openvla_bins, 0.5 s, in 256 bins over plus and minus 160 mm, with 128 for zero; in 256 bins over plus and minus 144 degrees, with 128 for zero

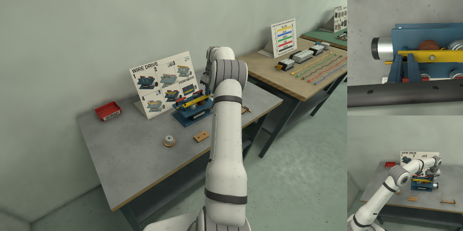R 197 -131 949, 0 73 68, -78 43 -46, 9. Base. Camera 696, 0 -73 -69

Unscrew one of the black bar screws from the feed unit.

128 128 127 128 86 89 0 128 128 128
